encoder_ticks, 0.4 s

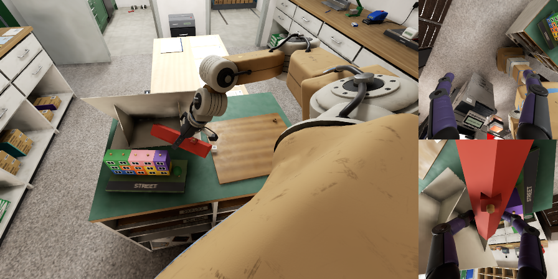R joints 66 61 -76 127 -68 -36 41, 398 -299 174, 48 11 -87, -23 97 0, 48, tips 0 -33 146, 0 32 147. L joints 149 0 146 45 -44 115 -161, 383 425 629, 0 0 -100, 0 -100 0, 126, tips 0 75 146, 0 -74 147. Torso joints 658. Base. Head -50 51. Camera 65 -59 662, 40 -48 -78, -76 -65 0
2795,2743,1178,3490,1272,1640,2520,48,0,-33,146,0,32,147,3748,2050,3707,2562,1553,3352,215,126,0,75,146,0,-74,147,658,0,0,2048,1481,2628

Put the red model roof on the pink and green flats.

2834,2593,1198,3268,1311,1757,2261,33,0,-16,142,0,7,140,3749,2050,3706,2563,1553,3352,214,126,0,75,146,0,-74,147,658,0,0,2048,1481,2628
